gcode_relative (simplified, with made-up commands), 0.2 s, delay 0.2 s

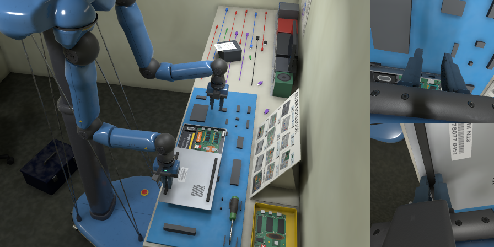R 350 -266 66, 0 -1 -100, 100 -1 0, 11. L 477 216 90, 0 0 -100, 100 0 0, 32. Base. Camera 624 -1194 1259, -15 73 -67, 98 20 -1

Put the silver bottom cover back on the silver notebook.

T1 G91 G1 X0.2 Y44.0 Z-0.5 A0.0 B0.0 C0.0 S6.5
